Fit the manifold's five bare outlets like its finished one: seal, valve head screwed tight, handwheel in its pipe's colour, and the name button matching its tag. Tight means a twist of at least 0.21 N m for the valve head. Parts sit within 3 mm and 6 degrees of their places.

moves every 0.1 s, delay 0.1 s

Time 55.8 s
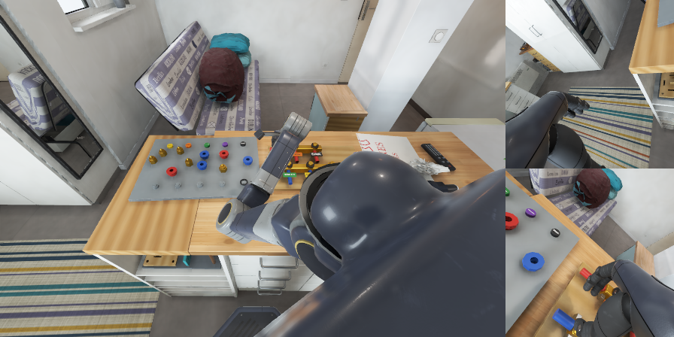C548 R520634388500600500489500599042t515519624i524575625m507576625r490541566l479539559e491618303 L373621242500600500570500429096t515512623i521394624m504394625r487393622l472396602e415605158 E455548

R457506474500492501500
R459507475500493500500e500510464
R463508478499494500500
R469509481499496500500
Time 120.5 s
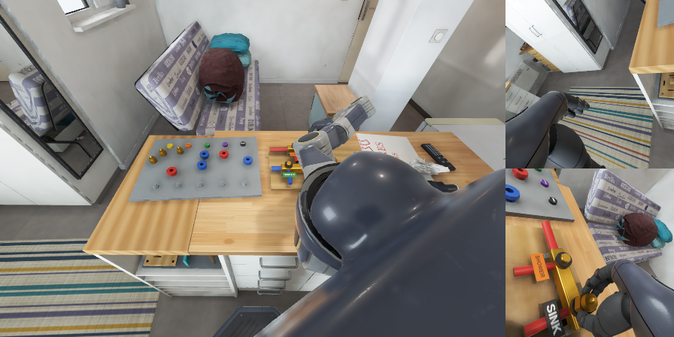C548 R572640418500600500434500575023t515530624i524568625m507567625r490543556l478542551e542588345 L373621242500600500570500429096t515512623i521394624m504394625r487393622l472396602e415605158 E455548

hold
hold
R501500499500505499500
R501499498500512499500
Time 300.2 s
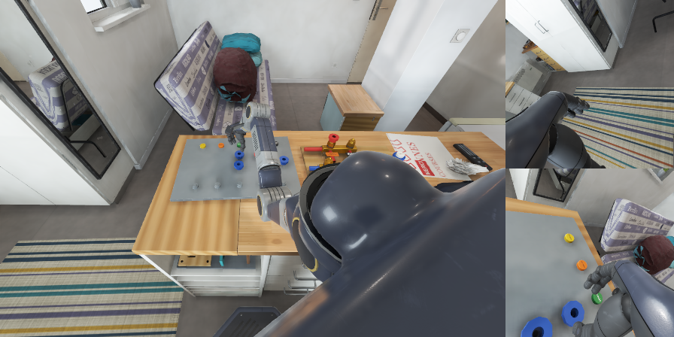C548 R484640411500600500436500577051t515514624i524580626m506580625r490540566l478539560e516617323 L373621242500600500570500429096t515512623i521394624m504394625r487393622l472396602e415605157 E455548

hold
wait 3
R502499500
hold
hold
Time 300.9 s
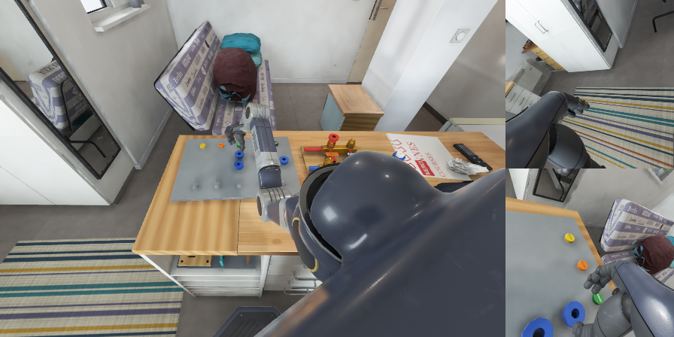C548 R484640411500600500436500577051t515514624i524580626m506580625r490540566l478539560e516617323 L373621242500600500570500429096t515512623i521394624m504394625r487393622l472396602e415605157 E455548

R501500499
hold
R501501499
R503507500
R505515500500501500500
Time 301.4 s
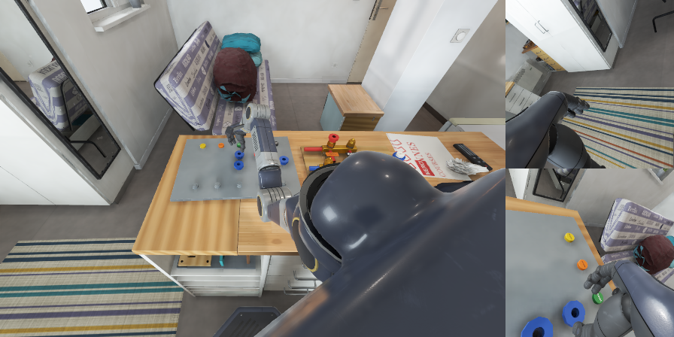C548 R484642411500600500436500577051t515514624i524580626m506580625r490540566l478539560e517618322 L373621242500600500570500429096t515512623i521394624m504394625r487393622l472396602e415605157 E455548

R504518500500502500500
R503518500
R502516500
R501513499t500504500i499495500m500496500
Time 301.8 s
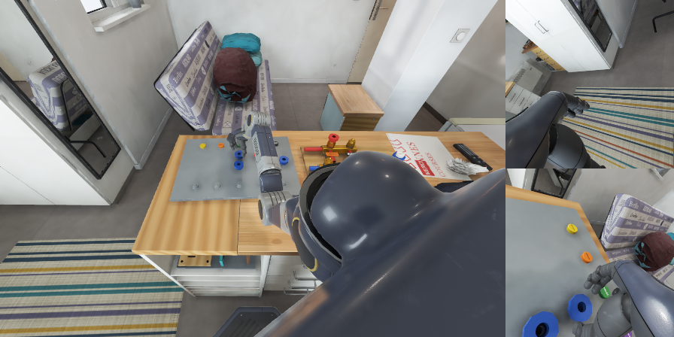C548 R485650412500600500438500578051t515514624i524580626m506580625r490540566l478539560e517619320 L373621242500600500570500429096t515512623i521394624m504394625r487393622l472396602e415605157 E455548

R501509499t500511500i499489500m500489500
R501506499t500505500i499497500m500497500r500500499l501500499
Rt500501500i500497500m500498500l501500500
R500500499500499500500t499500500i500497500m500498500
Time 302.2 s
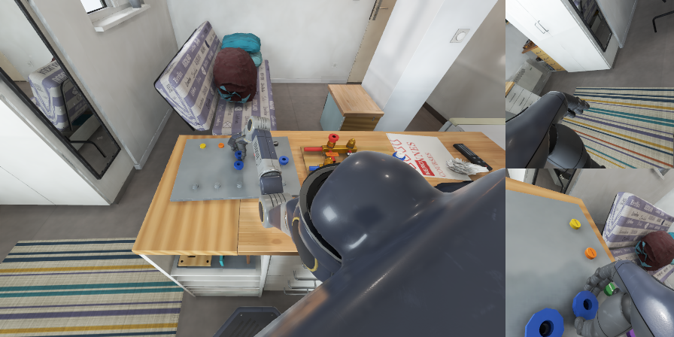C548 R486653411500600500438500578039t515520624i523574626m506574626r490540566l479539559e518620319 L373621242500600500570500429096t515512623i521394624m504394625r487393622l472396602e415605157 E455548

Rt500507499i500493499m500494499r500500499l500500499
R501499500500501500500t501514498i500491498m500492498r500500497l500500497
Rt500502500i500498500m500499500r500500501l500500501
Rt501507499i500495499m500496499r501500500l500501500
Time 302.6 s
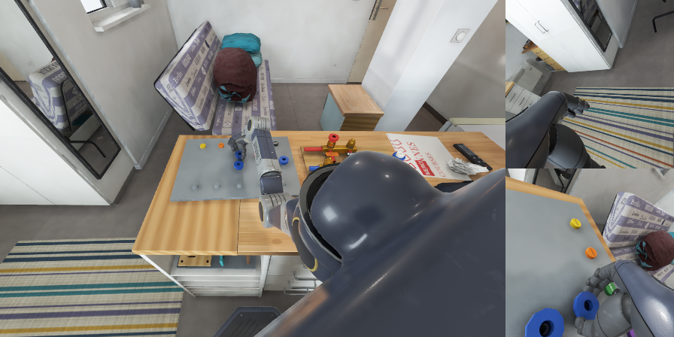C548 R485653412500600500438500578034t515521624i524569625m506571625r490540564l479539558e517620319 L373621242500600500570500429096t515512623i521394624m504394625r487393622l472396602e415605157 E455548

Rt501514497i499492498m500493498r500501498l500501498
Rt502517496i499491498m500492497r500500497l501500497
Rt501518496i499490498m500491497r500500497l501501498
R500493499r500500497l501501498
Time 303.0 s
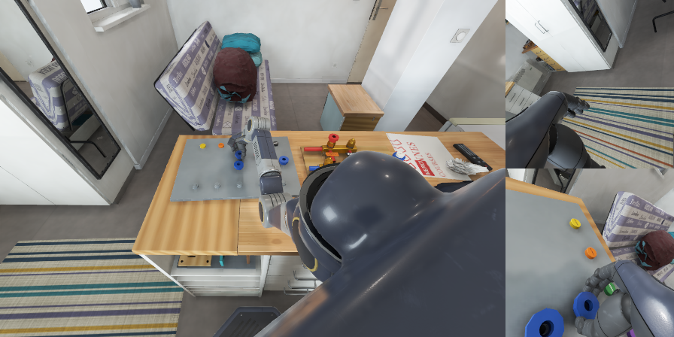C548 R485653412500600500438500578032t515522624i524568625m506570625r490540562l479540556e517620319 L373621242500600500570500429096t515512623i521394624m504394625r487393622l472396602e415605157 E455548

R501486499l500500498
R505476498501501500500t502518496r500500497l500500498
R511469497500503500500
R522467494500508500500r500501497l500501498
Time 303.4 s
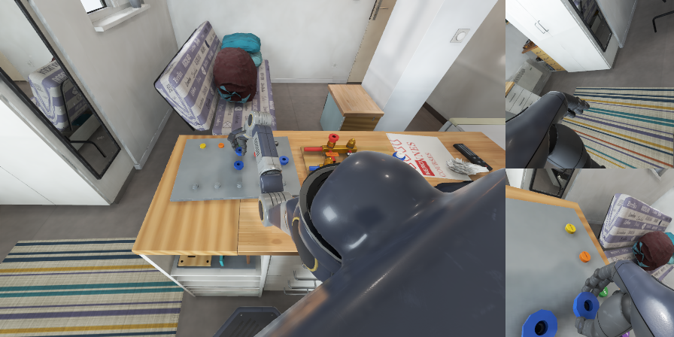C548 R488643411500600500440500580032t515522624i525568626m507570625r490540559l479540554e518619321 L373621242500600500570500429096t515512623i521394624m504394625r487393622l472396602e415605157 E455548

R533468491500512500500
R541474489499514500500
R546481488499515500500r499501498l500501498
R548486487500516500500
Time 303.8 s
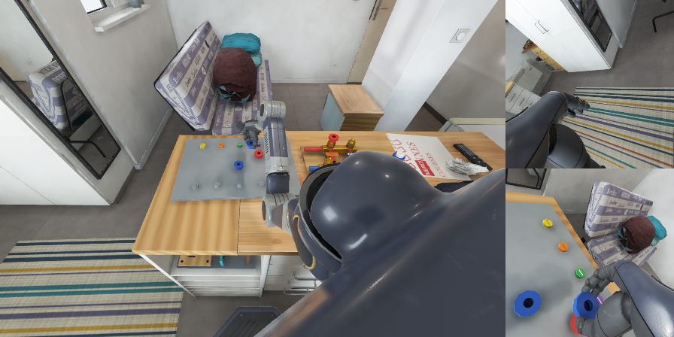C548 R504632407500600500458500591032t515522624i525568626m507570625r490542557l479541552e521621319 L373621242500600500570500429096t515512623i521394624m504394625r487393622l472396602e415605157 E455548

R549489487500516500500
R549490488499515500500
R549490488499515500500
R549490487500516499500
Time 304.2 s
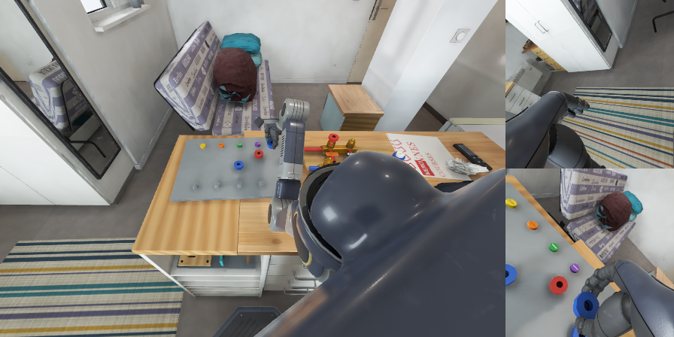C548 R526627401499600500480500598032t515522624i525568626m507570625r490542556l478542551e525623316 L373621242500600500570500429096t515512623i521394624m504394625r487393622l472396602e414605158 E455548

R549490487500516499500
R548490487499515500500
R548490488500515500500
R549490487500515500500
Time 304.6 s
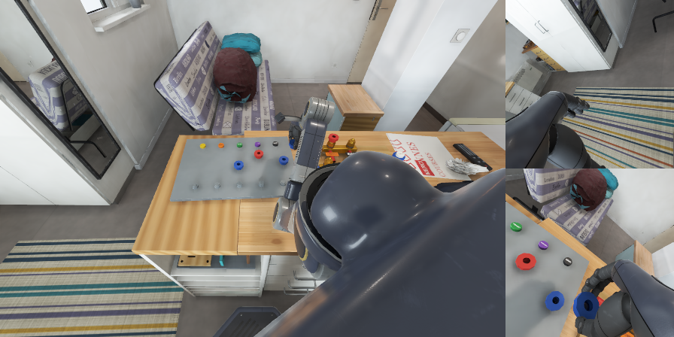C548 R547623396500600500505500600032t515522624i525568626m507570625r490542556l478542551e529623317 L373621242500600500570500429096t515512623i521394624m504394625r487393622l472396602e414605158 E455548

R548490487500515500500
R546491488500515499500
R543492489500513499500
R538495490499509500500
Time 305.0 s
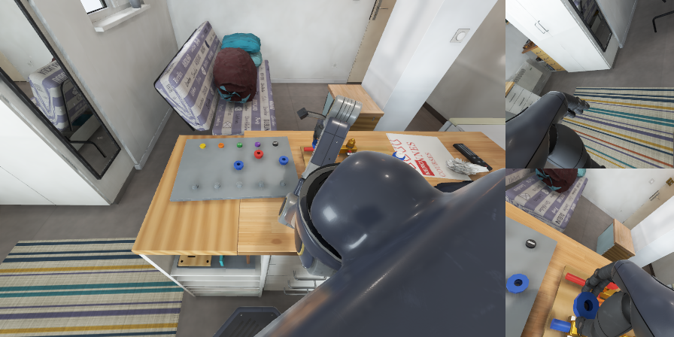C548 R567619391500600501526499596032t515522624i525568626m507570625r490542556l478542551e533621319 L373621242500600500570500429096t515512623i521394624m504394625r487393622l472396602e414605158 E455548

R531499491499505500500t503518496i498491498r500501500
R522502494500502500500
R514505496
R507504497500501499500
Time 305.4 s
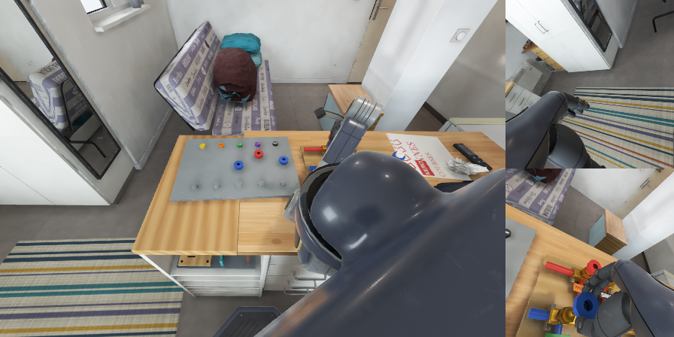C548 R578620388500600500531500595032t516522624i524568626m507570625r490543556l478542551e537621320 L373621242500600500570500429096t515512623i521394624m504394625r487393622l472396602e414605158 E455548

hold
hold
hold
hold
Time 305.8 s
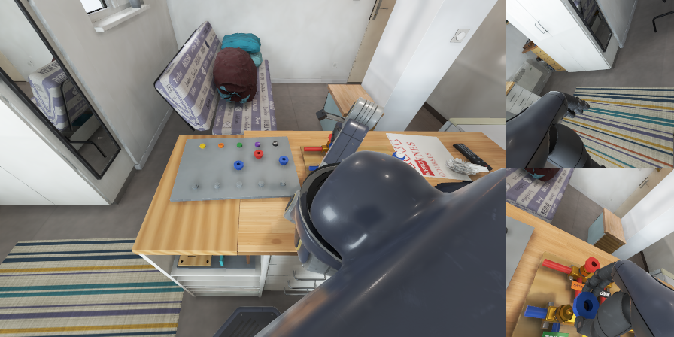C548 R578620388501600500532500595032t516522624i524568626m507570625r490543556l478542551e537621319 L373621242500600500570500429096t515512623i521394624m504394625r487393622l472396602e414605158 E455548

hold
R500499499
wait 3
R501507499
R501514499
R500516499501500501500
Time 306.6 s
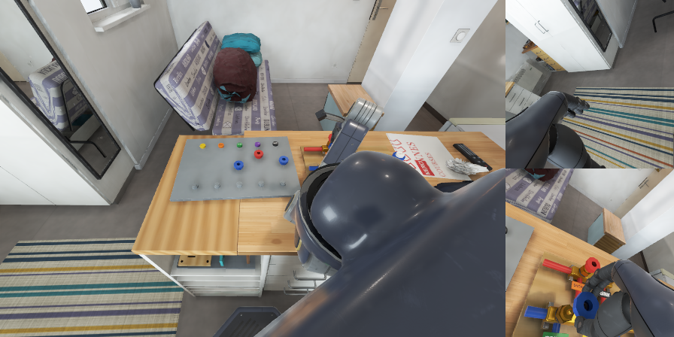C548 R578623388501600500532500595032t516522624i524568626m507570625r490543556l478542551e536622317 L373621242500600500570500429096t515512623i521394624m504394625r487393622l472396602e414605158 E455548

R500516500
R501513500
R501510499
R500507499
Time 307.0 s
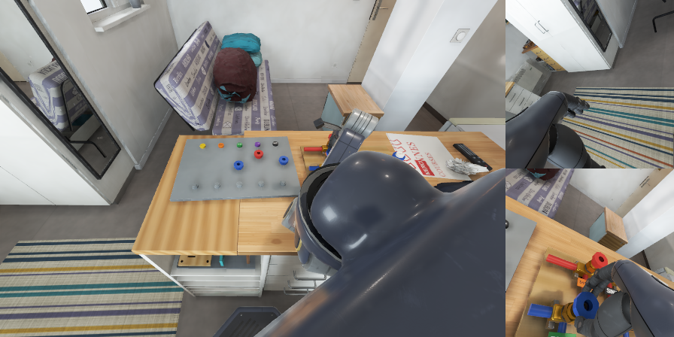C548 R578629388500600501532500595032t516522624i524568626m507570625r490543556l478542551e535624314 L373621242500600500570500429096t515512623i521394624m504394625r487393622l472396602e414605158 E455548

R500506499
R501506499t501518496m500493498
R501505499
R500504499
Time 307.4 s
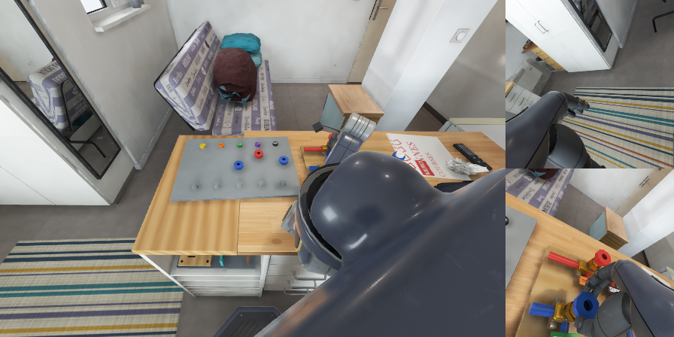C548 R578632388500600501532500595032t516522624i524568626m507570625r490543556l478542551e534625313 L373621242500600500570500429096t515512623i521394624m504394625r487393622l472396602e414605158 E455548

R500503499
R500502499
hold
hold
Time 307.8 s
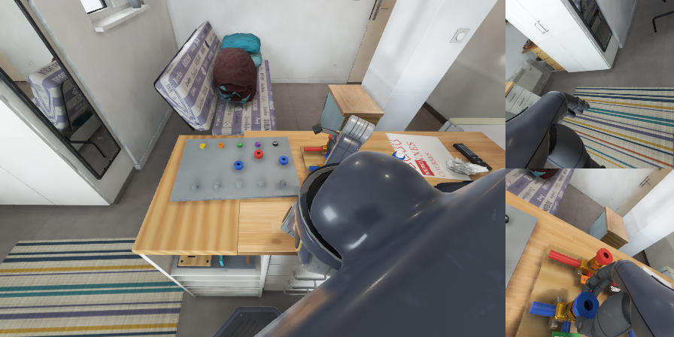C548 R578633388500600501532499595032t515522624i524568626m507570625r490543556l478542551e534625312 L373621243500600500570500429096t515512623i521394624m504394625r487393622l472396602e414605158 E455548

R501500499t501508498i499495499m500496499
Rt501500500i500499500m500499500
R500499499t500499500i500502500m500501500
R500498499t500498500i500503500m500503500
R500493499t500497500i500504500m500504500
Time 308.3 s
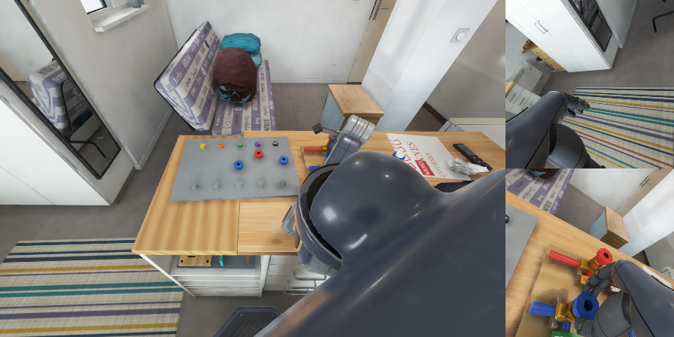C548 R578633388500600500532500595036t515520624i524570626m507572626r490543556l478542551e534625312 L373621242500600500570500429096t515512623i521394624m504394625r487393622l472396602e414605158 E455548

R499485499500499500500t500494500i500509500m500507500r500499502l500499501
R492478500500498500500t500496500i500507500m500505500r500497503l501497503
R481474501500497500500t500498500r500498506l500499504
R466481501500494500500r500499504l500499503
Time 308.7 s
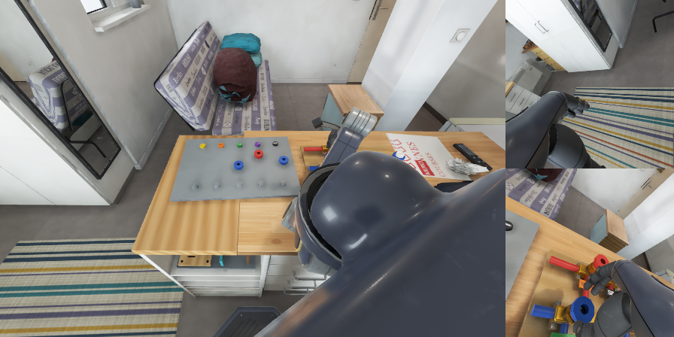C548 R573624388500600501529500596048t515515624i524578626m507578626r490540559l478540553e534623316 L373621242500600500570500429096t515512623i521394624m504394625r487393622l472396602e414605158 E455548

R455491502500490500500t500498500i500502500m500502500r500500503l500500506
R450500503500488500500r500500502
R449505503500488500500t500499500r500500502
R449508502500489500500r500500502
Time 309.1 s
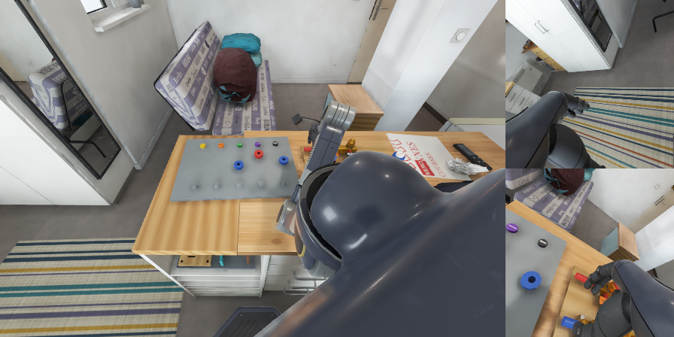C548 R552623390500600501513499599051t515514624i524580626m507580626r490540563l478540559e529625313 L373621242500600500570500429096t515512623i521394624m504394625r487393622l472396602e414605158 E455548

R449509503500489501500r500500502
R450510503500488501500r500500502
R450510503500488500500r500500502
R450510503500488500500
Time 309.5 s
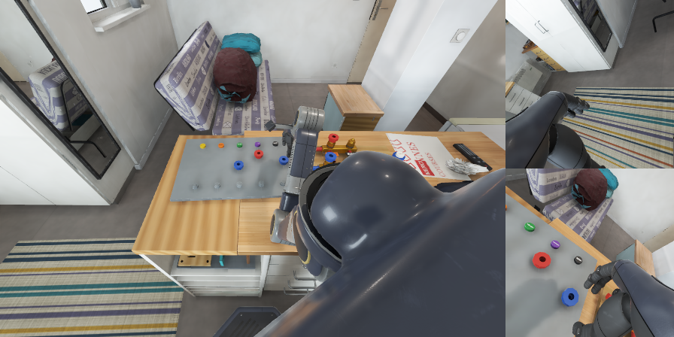C548 R529628392500600500495500600051t515514624i524580626m507580626r490540565l478540559e524627309 L373621242500600500570500429096t515512623i521394624m504394625r487393622l472396602e414605158 E455548

R450509503500488501500l501499500
R450509503500489501500e495501498
R450509503500489500500
R452510503500489500500
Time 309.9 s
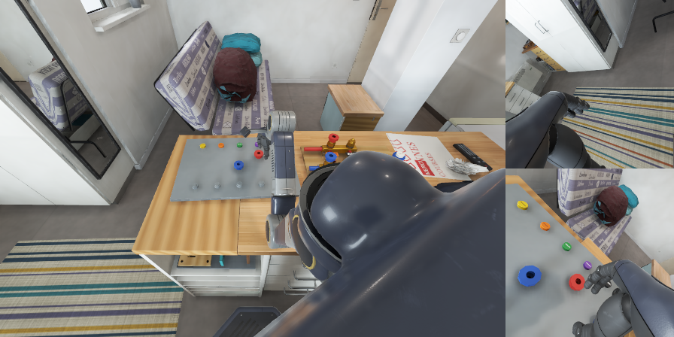C548 R506632393500600500478500597051t515514624i524580626m507580626r490540566l479539559e521627308 L373621242500600500570500429096t515512623i521394624m504394625r487393622l472396602e414605158 E455548

R455510502500489501500
R462511502500492501500
R470511502501496500500
R480510501501498500500
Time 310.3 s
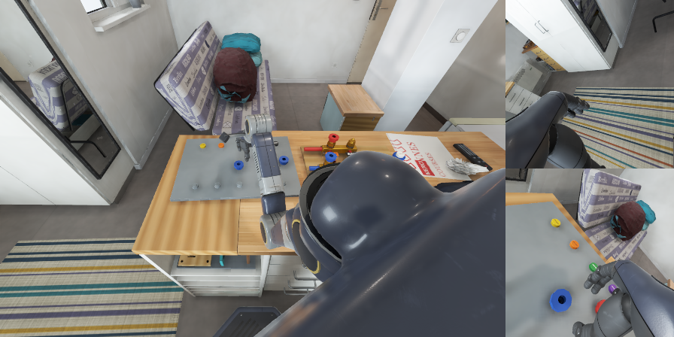C548 R489637395500600500466500594051t515514624i524580626m507580626r490540566l479539559e518627308 L373621242500600500570500429096t515512623i521394624m504394625r487393622l472396602e415605157 E455548

R488510500
R495506499
hold
hold
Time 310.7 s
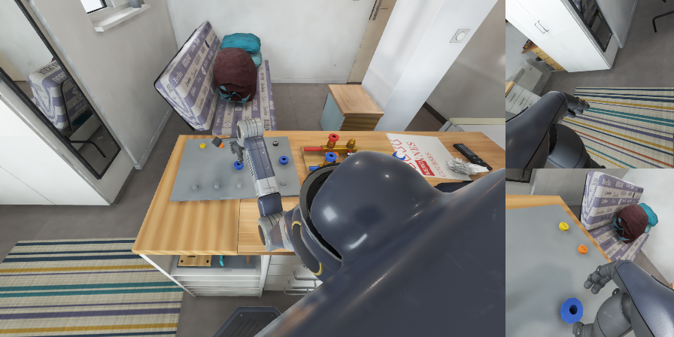C548 R485640395500600500465500594051t515514624i524580626m507580626r490540566l479539559e517627307 L373621242500600500570500429096t515512623i521394624m504394625r487393622l472396602e415605158 E455548

hold
R501500500
R501504500
R501512500
R501517500
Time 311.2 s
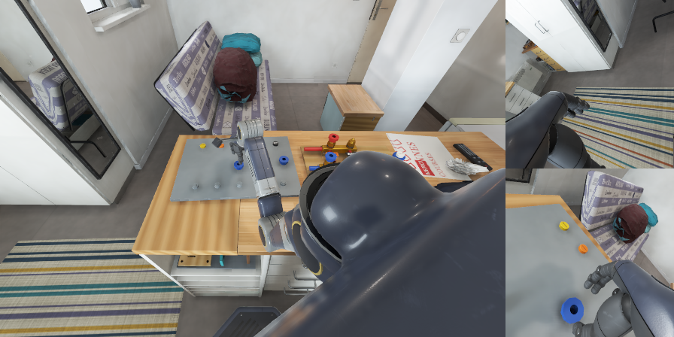C548 R485642395500600500465500594051t515514624i524580626m507580626r490540566l479539559e518628306 L373621242500600500570500429096t515512623i521394624m504394625r487393622l472396602e415605158 E455548

R501518500
R501517500
R501515500500500501500
R501512500t500509500i500491500m500491500
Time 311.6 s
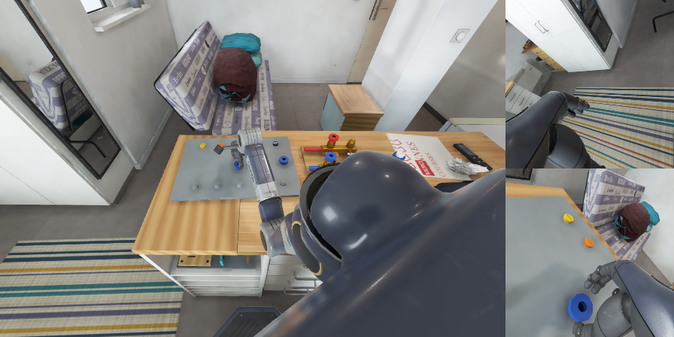C548 R485650395500600500465500594051t515514624i524580626m507580626r490540566l479539559e519629304 L373621242500600500570500429096t515512623i521394624m504394625r487393622l472396602e415605158 E455548

R501508499t500502500i499498500m500498500
R501504499t500508499i499495499m499496499r500500499l500501499
R501501500500499500500t500504500i500493500m500494500r500501500l500501500
Ri500494500m500495500r500500501
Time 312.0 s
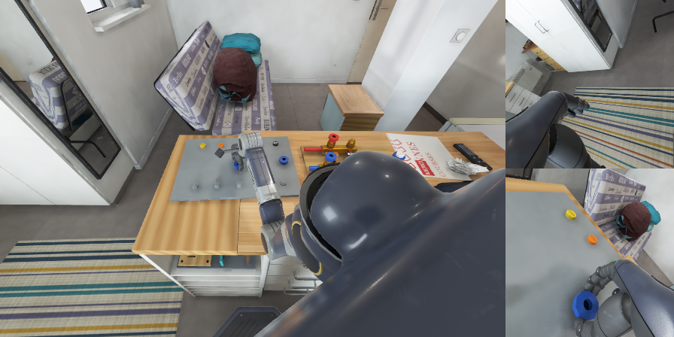C548 R485653395500600500465500594038t515521624i523573626m506574625r490540566l479539559e519629303 L373621242500600500570500429096t515512623i521394624m504394625r487393622l472396602e415605158 E455548

R500499499500501500500t500499500i500498500m500495500r500500501l500500501
R500500499t500505499i500498499m500499499
Rt501512497i499495498m500497498r500500497l500500498
Rt502519496i499492498m500495498
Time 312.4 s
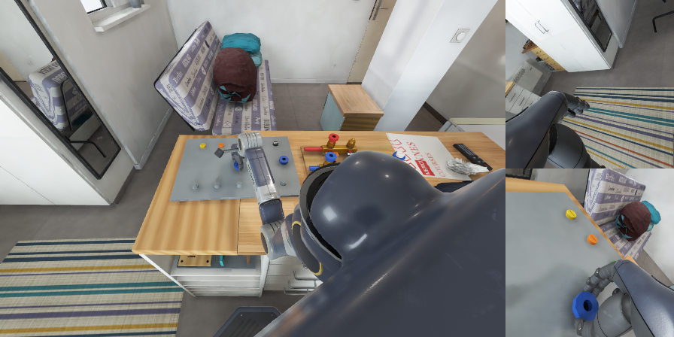C548 R485653395500600500465500594035t515521624i524571625m507571625r490540566l479540559e519629303 L373621242500600500570500429096t515512623i521394624m504394625r487393622l472396602e415605158 E455548

Rm499493498r500500497l501500497
Rt501516497i499491499r500500497l501501498
Ri499491498m500492498r500500497l501501498
Rr500500497l500500498
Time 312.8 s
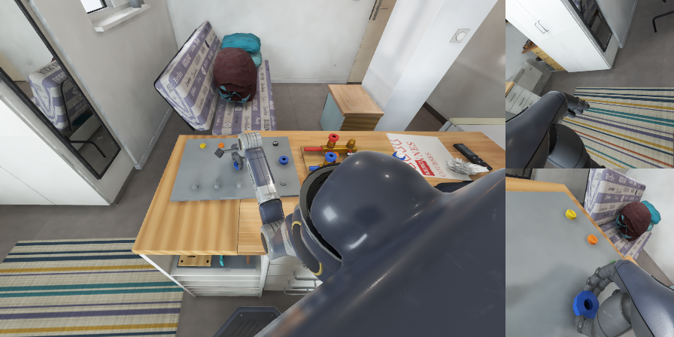C548 R485653395500600500465500594033t516523624i524571626m506571625r490540562l479540556e519629303 L373621242500600500570500429096t515512623i521394624m504394625r487393622l472396602e415605158 E455548

R502499500r500500497l500500498
hold
Rt501516496r500501497l500501498
hold
hold
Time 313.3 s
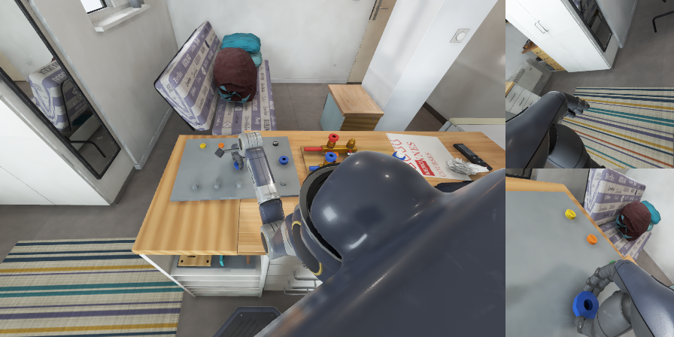C548 R486653395500600500465500594033t515523624i524570625m506571625r490541558l479541553e519629303 L373621242500600500570500429096t515512623i521394624m504394625r487393622l472396602e415605158 E455548

R501493499r500501498l500501498
R503486499
R512479499500501500500
R524476498500502500500r499502499
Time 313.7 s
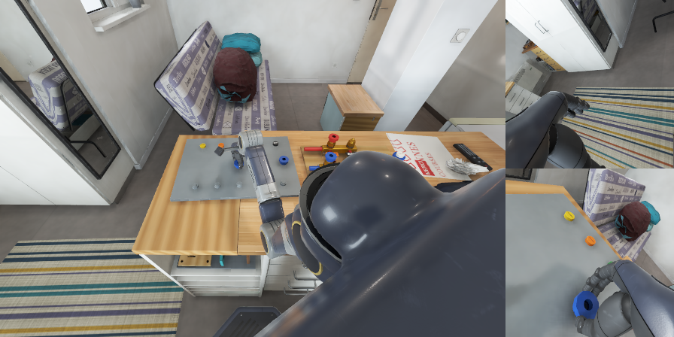C548 R486649395500600500465500594033t516523624i524570625m506571625r490542556l478542551e519629304 L373621242500600500570500429096t515512623i521394624m504394625r487393622l472396602e415605157 E455548

R537477497500504500500
R546480497500507500500
R549483497500509500500
R550485497499509500500
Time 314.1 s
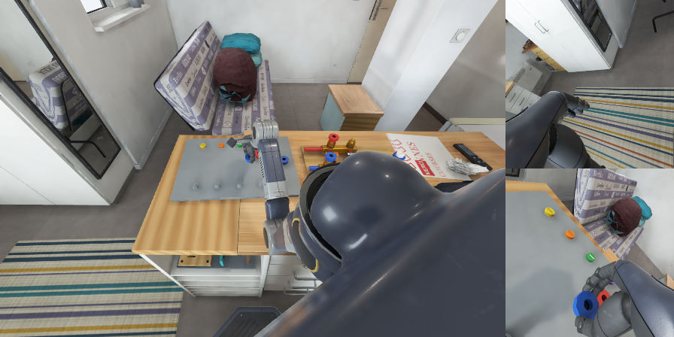C548 R503639394500600501474499596033t516523624i524570625m506571625r490543556l478542551e522629305 L373621242500600500570500429096t515512623i521394624m504394625r487393622l472396602e415605158 E455548

R551487496499509500500
R551487496500510500500
R551488497500510500500
R551488497500509500500
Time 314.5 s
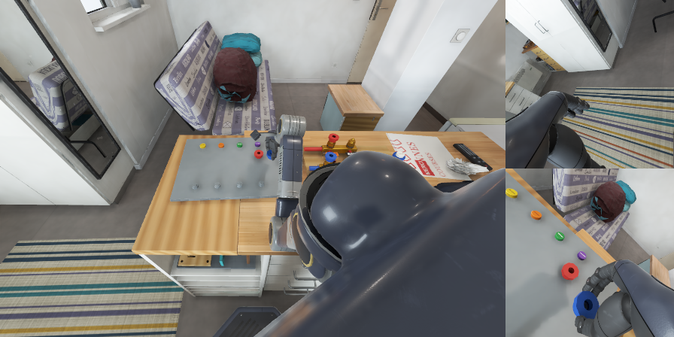C548 R526633393499600500488500599033t516523624i524570625m506571625r490543556l478542551e525628307 L373621242500600500570500429096t515512623i521394624m504394625r487393622l472396602e414605158 E455548

R552487497500509499500
R552487496500510499500
R551487496500510500500
R551488496500509500500
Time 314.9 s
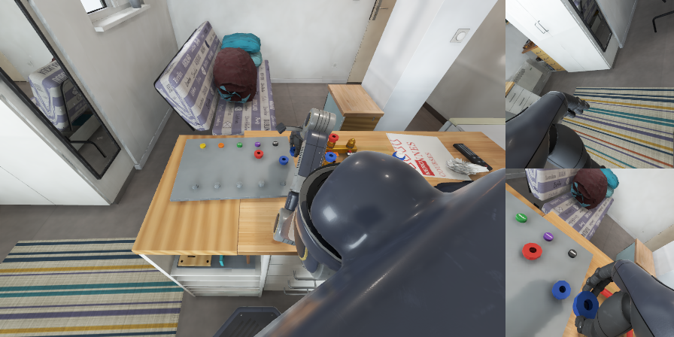C548 R548628391500600500503500600033t516523624i524570625m506571625r490543556l478542551e530626312 L373621242500600500570500429096t515512623i521394624m504394625r487393622l472396602e414605158 E455548

R551488496500509500500
R551487497500510500500
R551487496499510500500
R550488496500509499500
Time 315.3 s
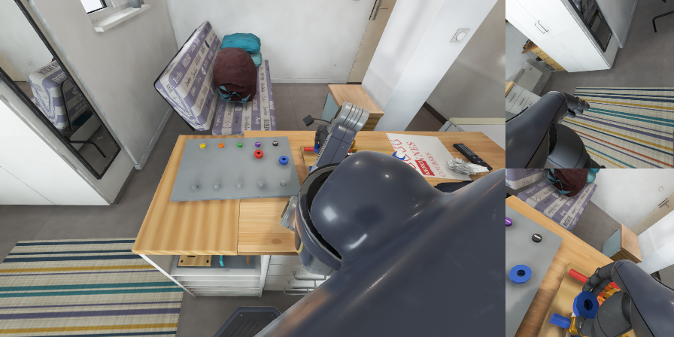C548 R571622390499600500517500598033t516523624i524570625m506571625r490543556l478542551e537621319 L373621242500600500570500429096t515512623i521394624m504394625r487393622l472396602e414605158 E455548

R549490496500509499500
R547492496500508500500
R541495497500505500500
R533498497500503499500
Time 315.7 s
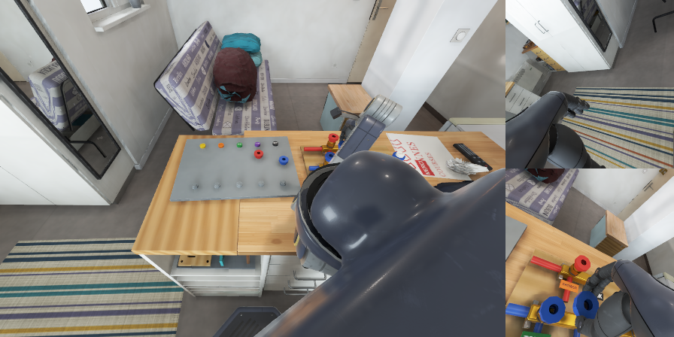C548 R592619389499600500529501596033t516523624i524570625m506571625r490543556l478542551e545615324 L373621242500600500570500429096t515512623i521394624m504394625r487393622l472396602e414605158 E455548

R523503497501502499500
R514506498
R506505498
hold
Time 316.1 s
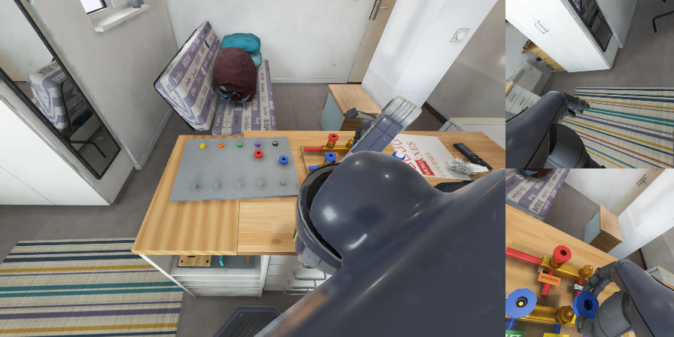C548 R601620388499600500532500595033t516523624i524570625m506571625r490543556l478542551e548614324 L373621242500600500570500429096t515512623i521394624m504394625r487393622l472396602e414605158 E455548

hold
hold
hold
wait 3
R499506498500499500500
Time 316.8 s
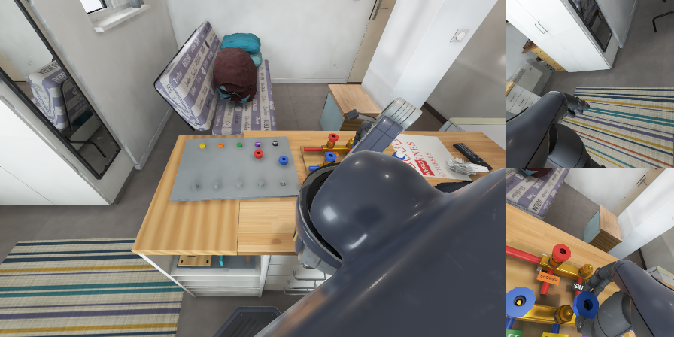C548 R601621388500600500532500595033t516523624i524570625m506571625r490543556l478542551e548615324 L373621242500600500570500429096t515512623i521394624m504394625r487393622l472396602e414605158 E455548

R498512498500498500500
R499515498500498500500
R500515498500498500500
R500513498
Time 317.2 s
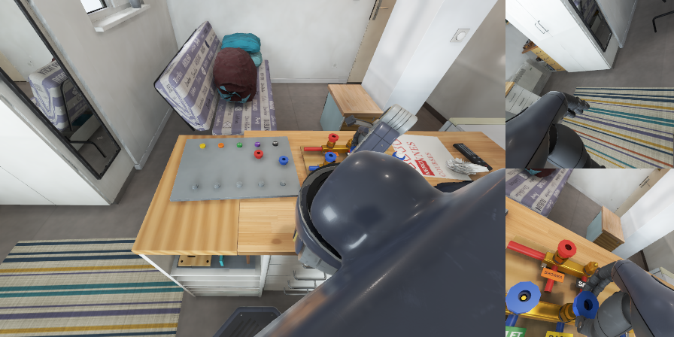C548 R600627388500600500529500596033t516523624i524570625m506571625r490543556l478542551e546617321 L373621242500600500570500429096t515512623i521394624m504394625r487393622l472396602e414605158 E455548

R500510499
R500508499
R501506499
R501505499
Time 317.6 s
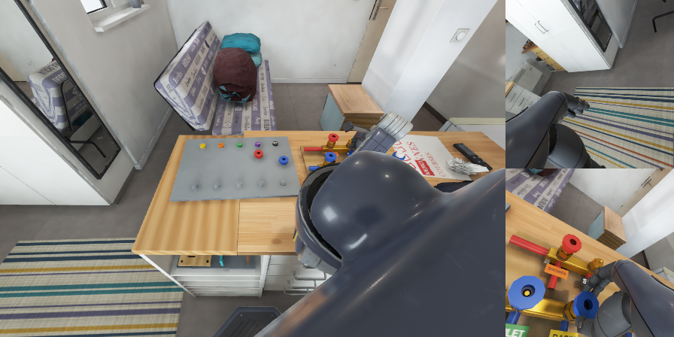C548 R600631388500600500528500596033t515523624i524570625m506571625r490543556l478542551e546619320 L373621242500600500570500429096t515512623i521394624m504394625r487393622l472396602e414605158 E455548

R500506499
R500505499
R500503498
R500501498
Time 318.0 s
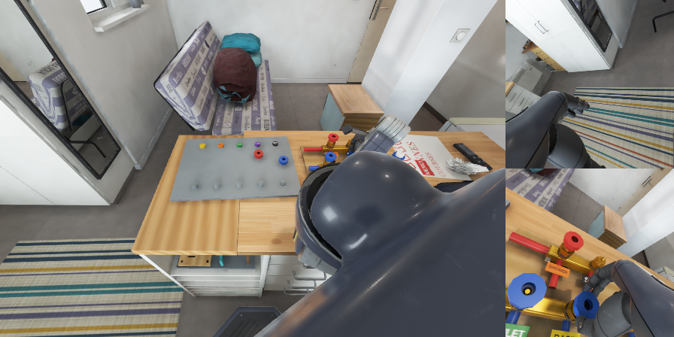C548 R600633388500600500528500596033t515523624i524570625m506571625r490543556l478542551e545619319 L373621242500600500570500429096t515512623i521394624m504394625r487393622l472396602e414605158 E455548

hold
R500501499
hold
Rt500512497i499494499m500494498
R500500499t500504500i500498500m500498500
Rt500499500i500501500m500501500
R500499499t500498500i500502500m500502500
R500498499t500497500i500503500m500503500
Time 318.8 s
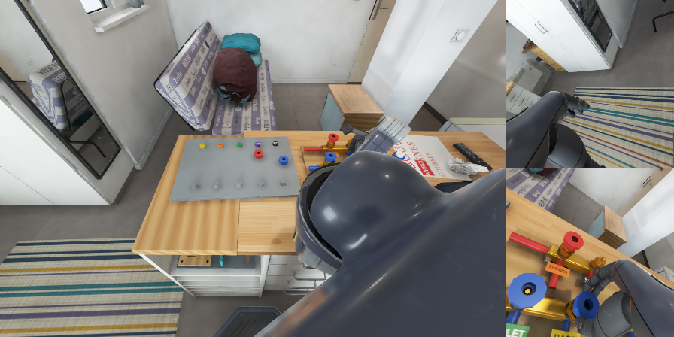C548 R600633388500600500528500596036t515521624i524572625m506573625r490543556l478542551e545619319 L373621243500600500570500429096t515512623i521394624m504394625r487393622l472396602e414605158 E455548

R500492499t500496500i500504500m500504500
R498484499t500496500i500505500m500504500r500498504l501498503
R491477501500499500500t500497500r500499504l500499503
R480473504500498500500r500498507l501498505
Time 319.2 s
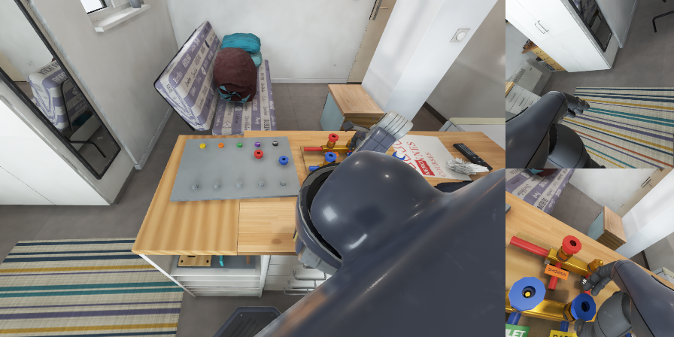C548 R598627388500600500528500596045t515517624i524577625m506577625r490542559l478541553e545618321 L373621242500600500570500429096t515512623i521394624m504394625r487393622l472396602e414605158 E455548

R466480508500497500500r500500504l500499503
R454491512500495500500t500497500i500502500m500502500r500500504
R449500513500495500500r500500502l500500502
R449505512500495500500m500502500r500500502
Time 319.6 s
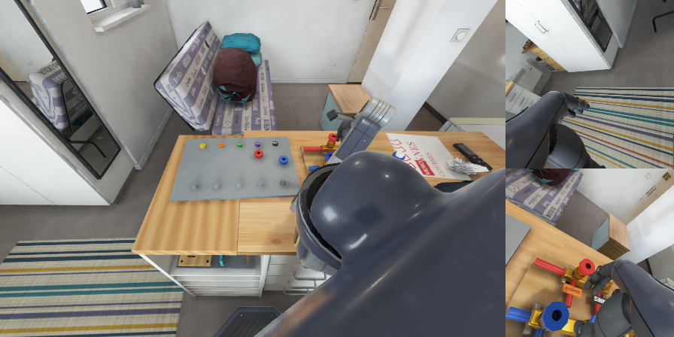C548 R580622393500600500522500598049t515515624i524579625m506579625r490541564l478540557e539619321 L373621243500600500570500429096t515512623i521394624m504394625r487393622l472396602e414605158 E455548

R450508512500494501500r500500502
R450509512500494501500l501500502
R449509512500494500500r500499501
R449509513500494500500r500499501
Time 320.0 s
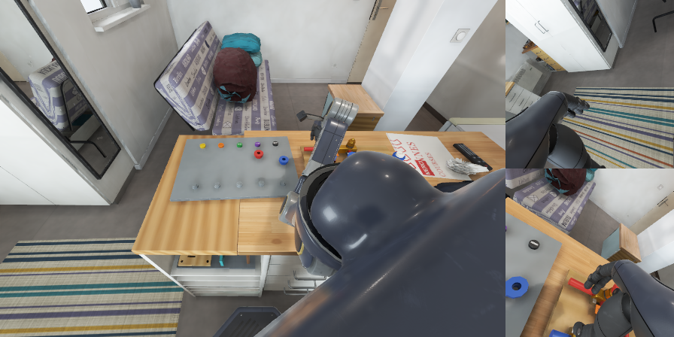C548 R557626399500600500513500599051t514514624i524579625m507580625r490541566l479540559e531622318 L373621242500600500570500429096t515512623i521394624m504394625r487393622l472396602e414605158 E455548

R449509513500495501500l500499501
R450509512500495501500
R450509512500494500500
R450509512500494500500
